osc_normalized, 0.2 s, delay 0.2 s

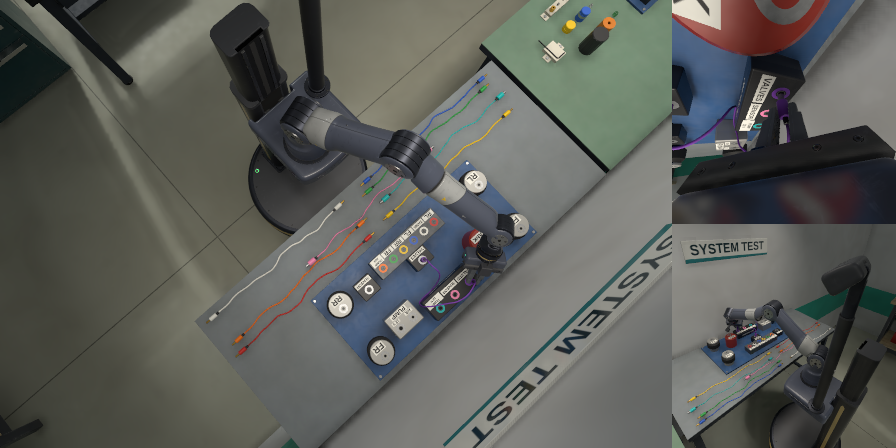R 742 60 96, 36 -44 -82, 78 63 1, 15. Base. Camera 466 -250 1370, -10 10 -99, 68 73 0

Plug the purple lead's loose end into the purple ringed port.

[0.000, 0.002, -0.035, 0.000, 0.000, 0.000, 1.00, 0.000, 0.000, 0.000]
